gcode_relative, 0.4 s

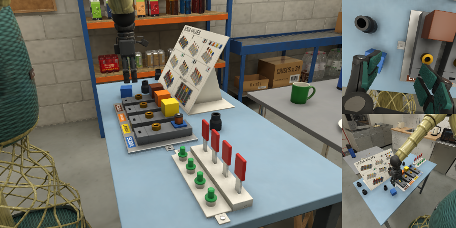R 548 23 107, 1 -1 -100, -12 -99 1, 74. Base. Camera 445 -998 405, 23 88 -42, 96 -27 -4

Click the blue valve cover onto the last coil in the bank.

G91 G1 X-22.0 Y53.8 Z-25.8 A0.1 B0.1 C-1.6 S73.6
